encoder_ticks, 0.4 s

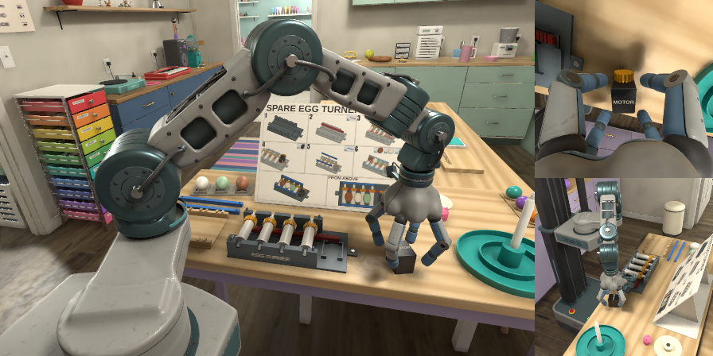R joints -22 82 47 77 0 55 53, 445 -352 49, 0 0 -100, -41 -91 0, 78, tips 0 -48 157, 48 0 157, 0 49 158, -48 0 157. Torso joints 582. Base. Camera -148 -249 493, 85 27 -44, 28 -96 -4
1803,2984,2588,2928,2050,2678,2655,78,0,-48,157,48,0,157,0,49,158,-48,0,157,582,0,0,2048

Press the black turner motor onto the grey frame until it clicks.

1802,2985,2588,2929,2049,2675,2655,59,0,-37,157,36,0,157,0,37,158,-37,0,157,582,0,0,2048
